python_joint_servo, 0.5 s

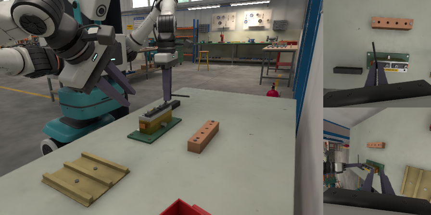R joints 108 65 -94 86 -42 85 25, 469 -243 994, -1 70 -71, -1 -71 -70, 23. L joints 135 10 -125 97 -44 68 75, 418 38 912, 0 0 -100, 22 -98 0, 5. Torso joints 237. Base. Camera 819 -623 1137, -52 79 -33, 84 54 -3
right.servo_j([1.893, 1.128, -1.644, 1.494, -0.726, 1.492, 0.434])
right.gripper.move(0.023)
left.servo_j([2.363, 0.182, -2.187, 1.689, -0.774, 1.183, 1.305])
left.gripper.move(0.005)
torso.move(0.237)
base.move(0.000, 0.000, 0.000)

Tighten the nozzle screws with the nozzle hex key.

left.servo_j([2.317, 0.200, -2.133, 1.682, -0.823, 1.222, 1.078])
left.gripper.move(0.000)
